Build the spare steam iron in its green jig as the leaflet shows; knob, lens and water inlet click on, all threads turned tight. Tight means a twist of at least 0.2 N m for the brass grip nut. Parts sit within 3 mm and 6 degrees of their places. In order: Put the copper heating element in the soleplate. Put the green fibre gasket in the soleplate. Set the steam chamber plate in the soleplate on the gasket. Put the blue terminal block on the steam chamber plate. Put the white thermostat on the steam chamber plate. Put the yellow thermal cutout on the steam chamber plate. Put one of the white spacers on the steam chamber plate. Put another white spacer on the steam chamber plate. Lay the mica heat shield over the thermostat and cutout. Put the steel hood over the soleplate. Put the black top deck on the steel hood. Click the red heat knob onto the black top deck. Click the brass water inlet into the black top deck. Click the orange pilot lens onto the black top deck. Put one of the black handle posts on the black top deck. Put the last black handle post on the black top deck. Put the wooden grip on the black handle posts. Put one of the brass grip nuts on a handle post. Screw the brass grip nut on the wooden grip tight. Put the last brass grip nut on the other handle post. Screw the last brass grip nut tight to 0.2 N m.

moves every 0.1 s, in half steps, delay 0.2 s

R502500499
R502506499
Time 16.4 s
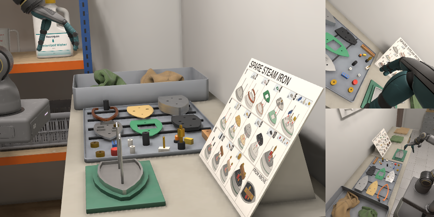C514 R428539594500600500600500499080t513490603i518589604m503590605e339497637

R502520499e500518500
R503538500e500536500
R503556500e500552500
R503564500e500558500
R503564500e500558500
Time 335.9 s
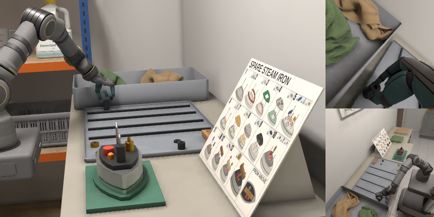C514 R443606723497598517599500515008t513524604i513552605m506537560e406526639

Ri502488496
Rt501512496m500500497
hold
R500496497
R503490490t501512497m500500498
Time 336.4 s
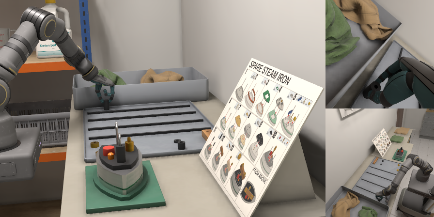C514 R443606723497598517599500515007t513525604i513552605m506537557e406526639

R504484476
R512478450
R517476425m500501498e491458443
R524474397e483446427
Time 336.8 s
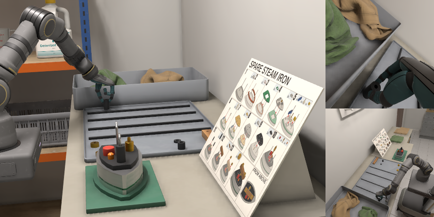C514 R444605721497598517599500515007t513525604i513552605m506537554e405523636

R527472379e472442415
R530472367
R531470361
R531470358
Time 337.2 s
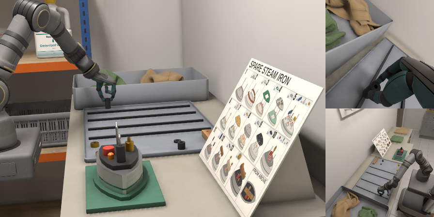C514 R447601708497598518599500515008t513525604i513552605m506538552e403517627

R531470358
R531472358
R532472360
R532470360
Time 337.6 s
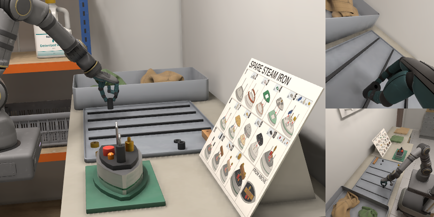C514 R451597687497598518599500515008t513525604i513552605m506538552e393509615

R532470360
R532468360
R532468360
R531468361
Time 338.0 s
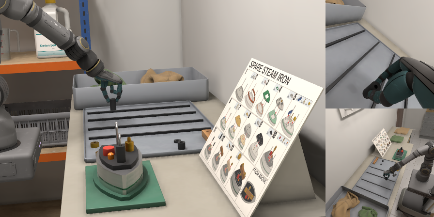C514 R457592662497598518599500515008t513525604i513552605m506538552e377505607

R528470361
R525470361
R524470359
R521470359
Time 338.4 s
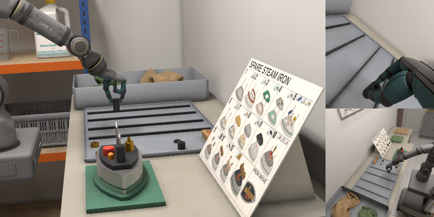C514 R462587640497598518599500515008t513525604i513552605m506538552e371505603

R520470357
R517470357
R517470357
R516472358
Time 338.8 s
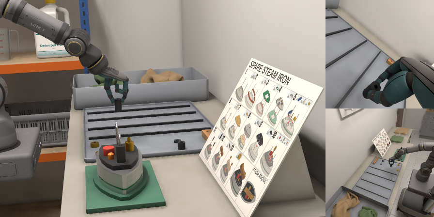C514 R465582618497598518599500515008t513525604i513552605m506538552e369505599

R513472358
R513472358
R511470356
R511470356500500503500
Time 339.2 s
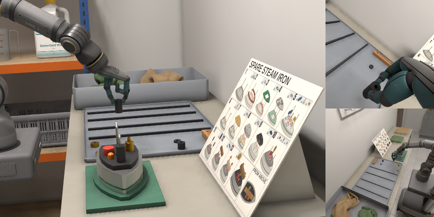C514 R467578595497598518599500515008t513525604i513552605m506538552e373505598

R510470357
R510472357
R510472360
R509474373
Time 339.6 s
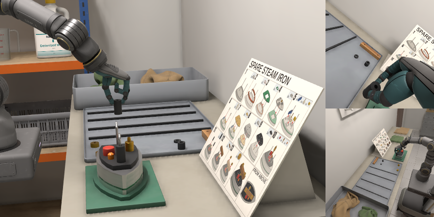C514 R469573573496598518599501515008t513525604i513552605m506538552e384505598

R509478391
R507484415
R506488439
R503492465
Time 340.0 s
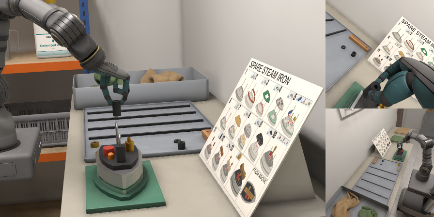C514 R470569555496598518599501515008t513525604i513552605m506538552e394508595

R502496483
hold
hold
hold
